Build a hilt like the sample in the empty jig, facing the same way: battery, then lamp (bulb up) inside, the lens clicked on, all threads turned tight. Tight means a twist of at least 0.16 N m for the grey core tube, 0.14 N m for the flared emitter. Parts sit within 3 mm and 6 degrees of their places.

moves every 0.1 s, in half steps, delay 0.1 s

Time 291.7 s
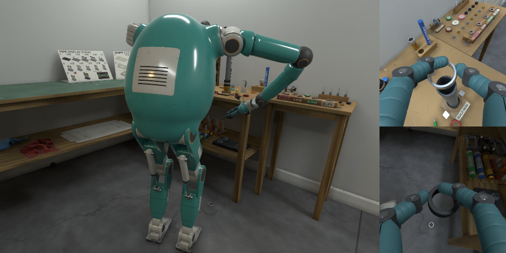C519 R564591585436554555555482582026t500473645i512502644m488529646e625502511 L571493656583555510500519402022t500526645i512499644m488473647e452472630

L485508496503500498500
L485510496
L489510495500500497500t500495499m500507499
L493508497t500498500m500502500
Lt500501500i500499500m500499500
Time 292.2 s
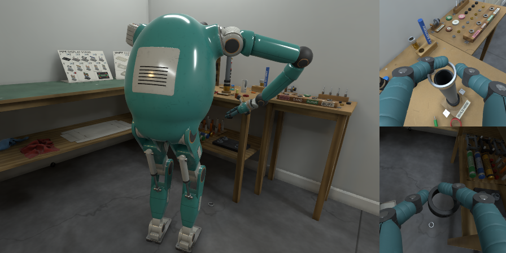C519 R564591585436554555555482582026t500473645i512502644m488529646e625502511 L569495655584553511500521402022t500526645i512499644m488473647e448473631

Lt500502500i500497500m500498500
Lt500503499i500496500m500497499
Lt500503500
Lt500502500i500494501m500499500
Lt500499500i500485502m500502500
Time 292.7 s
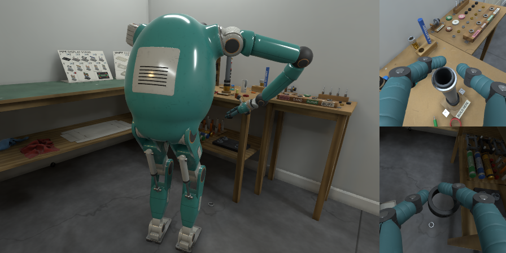C519 R564591585436554555555482582026t500473645i512502644m488529646e625502511 L568495655584553511500520402029t500529645i512496644m488470646e448473631

Lt500497500i500481502m500504500
Li500485502m500505500
Li500491501
hold
hold
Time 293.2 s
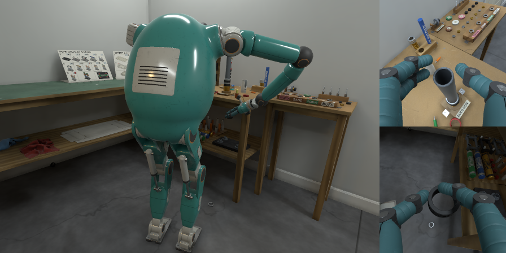C519 R564591585436554555555482582026t500473645i512502644m488529646e625502511 L568495655584553511500520402034t500527645i512477646m488474646e448473631

R487482502 L479488498t500508500i500491500m500492500
R473460507 L455478495m500492500
R463432517500504500500 L433486492t500506500e429480504
R461414525500508500500 L421512485e416492503
R468404535500514500500 L417540481
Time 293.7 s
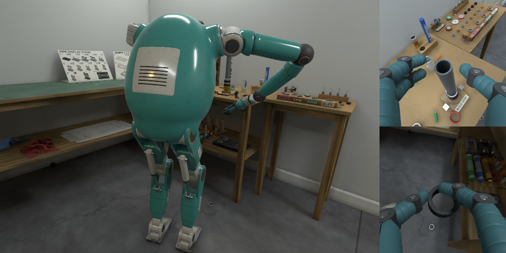C519 R559583587437554556556482581026t500473645i512502644m488529646e626499511 L560493654584553511500521402048t500533645i512468646m488468647e439470632

R480402541500516500500 L419566477i500499500
R491402546500518500500 L421578475
R499402550500518500500 L421578475498502501500
R507406551500518500500 L422578477
R512404555501520502500 L419580477498500501500
